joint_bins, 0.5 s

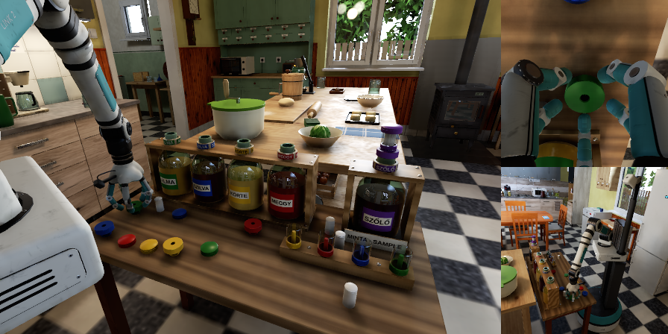R joints -53 54 95 0 31 -4, 393 440 38, 0 0 -100, 55 83 0, 59, tips 0 -37 146, 36 -12 146, 22 31 146, -22 30 147, -36 -12 146. Torso joints 693. Base. Camera 117 -390 491, 65 65 -40, 69 -72 -3

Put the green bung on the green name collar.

128 131 127 128 126 128 66 128 134 128 123 129 128 124 123 128 132 123 128 133 130 128 128 128 128 128
